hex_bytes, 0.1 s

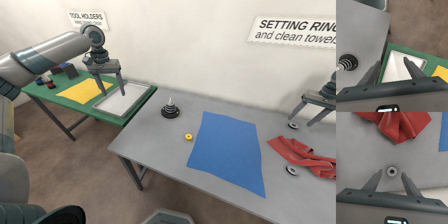R 717 474 439, 0 100 0, -80 0 60, 70. L -284 351 521, 0 100 0, -100 0 -5, 85. Base. Camera 1350, 0 68 73, 100 0 0

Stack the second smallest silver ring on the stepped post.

7F77FC80580080080073E80080080080080080056C800800800
